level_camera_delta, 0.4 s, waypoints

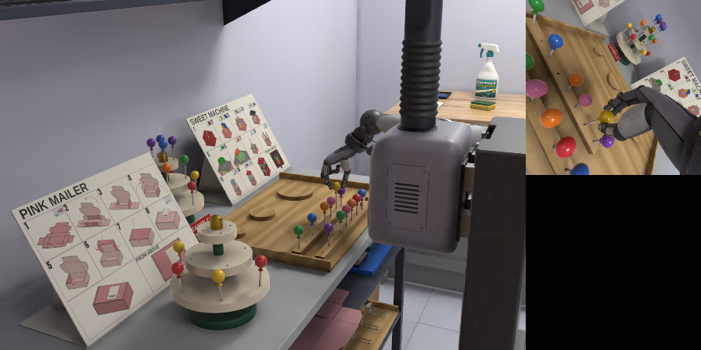R 185 565 1556, 0 100 0, -99 0 15, 18, tips 12 22 104, 21 53 106, 5 53 105, -8 34 53. Base. Camera 676, -1 32 95, 100 3 0

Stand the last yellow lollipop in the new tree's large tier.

R498430476500468500485t502515496i498490497m500494497r500500497
